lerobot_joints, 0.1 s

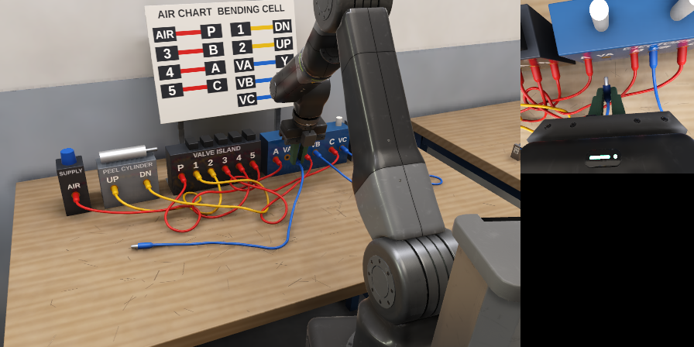R joints -14 47 75 2 43 -5, 673 85 84, 24 8 -97, 30 -95 0, 12. Torso joints 478. Base. Camera -433 259 642, 88 -6 -48, -6 -100 2
{"j1.pos": -13.5, "j2.pos": 47.1, "j3.pos": 75.2, "j4.pos": 1.7, "j5.pos": 43.1, "j6.pos": -5.0, "grip.pos": 11, "t1.pos": 477.6, "forward.pos": 0.0, "left.pos": 0.0, "turn_left.pos": 0.0}

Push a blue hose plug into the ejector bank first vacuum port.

{"j1.pos": -13.1, "j2.pos": 50.9, "j3.pos": 71.3, "j4.pos": 2.1, "j5.pos": 42.8, "j6.pos": -7.2, "grip.pos": 0, "t1.pos": 477.7, "forward.pos": 0.1, "left.pos": 0.0, "turn_left.pos": 0.0}
